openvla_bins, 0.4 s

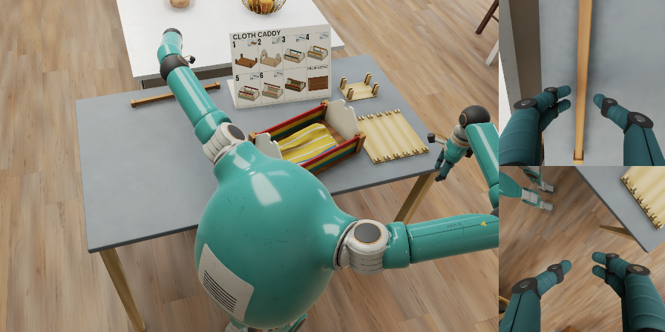R 585 18 1322, -3 61 79, 45 -70 55, 30, tips 0 -24 145, 12 23 146, -12 23 147. L -298 -328 1781, -5 63 77, 36 74 -57, 33, tips 0 26 145, 12 -24 147, -12 -24 147. Base. Camera 2090, 5 -64 -77

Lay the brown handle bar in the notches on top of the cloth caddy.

128 128 128 128 128 128 61 128 128 128 128 128 128 128 128 128 126 138 139 128 129 129 69 128 128 128 128 128 128 128 128 128 128 128 128
